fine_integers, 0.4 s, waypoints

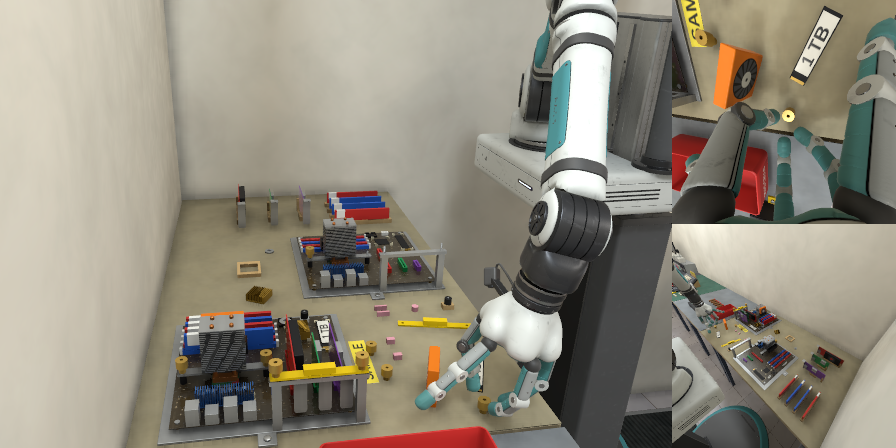R 387 508 841, 22 -11 -97, -57 79 -22, 27, tips 0 -22 146, 111 -36 131, 13 17 147, -12 17 146, -112 -36 130. Base. Camera 706 1086 1332, -18 -91 -38, -98 18 1
38660,50756,84093,-9241,28117,-2648,2673,0,-2176,14635,11131,-3641,13057,1264,1711,14663,-1223,1716,14621,-11152,-3601,13049,0,0,0

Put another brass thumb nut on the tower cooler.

38443,49576,82478,-9341,28083,-2609,2662,0,-2214,14635,11246,-3699,12909,1222,1674,14667,-1200,1717,14632,-11414,-3662,12774,1,0,0
